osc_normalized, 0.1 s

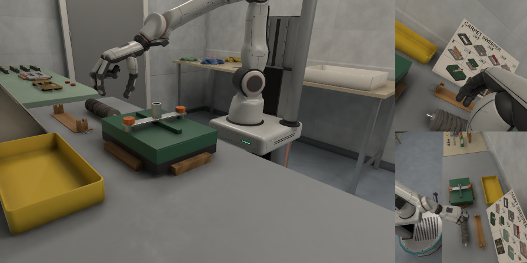R 578 -207 927, 21 -3 -98, 96 -19 21, 66, tips 21 23 176, 34 110 178, 9 110 178, -14 57 94, -30 56 85. Camera 1016 686 1145, -65 -67 -35, -73 68 4

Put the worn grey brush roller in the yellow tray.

[0.012, -0.045, -0.012, 0.004, -0.009, 0.056, 0.03, 0.000, 0.000, 0.000, 0.000, 0.000, 0.000, 0.000, 0.000, 0.000, 0.000, 0.000, 0.000, 0.000, 0.000, 0.000]
